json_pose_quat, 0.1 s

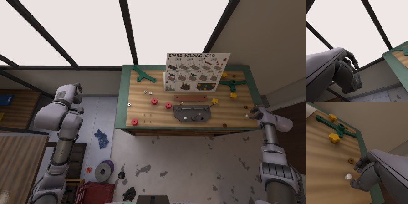R 429 -713 56, 0 0 -100, 86 -50 0, 29, tips 15 25 124, 22 69 125, 5 68 125, -11 40 66, -27 38 60. L 470 380 311, 33 7 -94, -92 -19 -34, 4, tips 15 -32 108, 22 -60 109, 5 -44 74, -11 -40 66, -27 -38 59. Base. Head 0 69. Camera 216 0 854, 36 0 -93, 0 -100 0
{"right": {"position": [0.429, -0.713, 0.056], "rotation": [0.001, 0.867, 0.498, -0.001], "gripper": 0.029, "thumb": [0.015, 0.025, 0.124], "index": [0.022, 0.069, 0.125], "middle": [0.005, 0.068, 0.125], "ring": [-0.011, 0.040, 0.066], "little": [-0.027, 0.038, 0.060]}, "left": {"position": [0.470, 0.380, 0.311], "rotation": [0.134, -0.763, 0.622, -0.109], "gripper": 0.004, "thumb": [0.015, -0.032, 0.108], "index": [0.022, -0.060, 0.109], "middle": [0.005, -0.044, 0.074], "ring": [-0.011, -0.040, 0.066], "little": [-0.027, -0.038, 0.059]}, "base": [0.000, 0.000, 0.000], "head": [0.002, 1.198]}

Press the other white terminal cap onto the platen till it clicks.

{"right": {"position": [0.432, -0.707, 0.048], "rotation": [0.002, 0.866, 0.499, -0.002], "gripper": 0.028, "ring": [-0.012, 0.040, 0.065]}, "left": {"thumb": [0.015, -0.033, 0.108], "ring": [-0.011, -0.040, 0.065]}}
